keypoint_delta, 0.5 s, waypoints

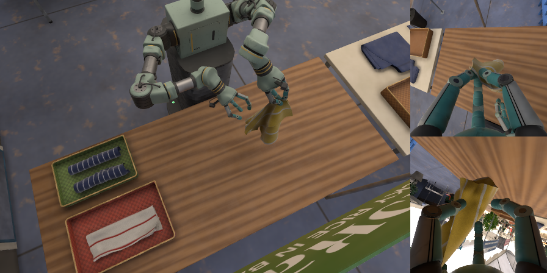R 180 979 520, 71 57 -41, 50 0 87, 53, tips 0 -35 147, 30 17 147, -30 17 146. L 289 771 457, 56 77 -31, -49 0 -87, 0, tips 0 9 148, 4 -5 149, -6 -5 148. Base. Camera 1203, 0 93 37, 100 -1 0

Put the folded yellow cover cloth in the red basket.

R489491506498500497502500505t500500500i500500500m500500500 L500500500489500480511500520t500478487i474517479m524515481
